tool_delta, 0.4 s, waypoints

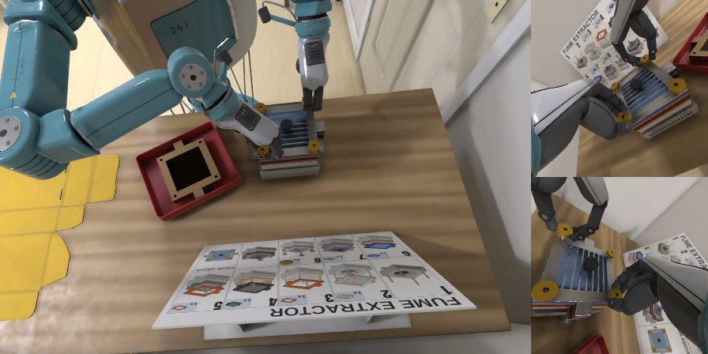R -55 573 296, -1 100 0, 87 1 -49, 17, tips 15 31 124, 23 62 125, 6 64 125. L 46 567 408, 0 100 0, -16 0 99, 17, tips 16 -29 124, 24 -62 125, 7 -60 124. Base. Camera 705, -8 92 37, 100 9 0

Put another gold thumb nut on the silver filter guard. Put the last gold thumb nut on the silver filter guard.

R500500498500500500485t501517495i499493498m499491497 L501501501500500500485t501484495i499508498m499507497 B500500500
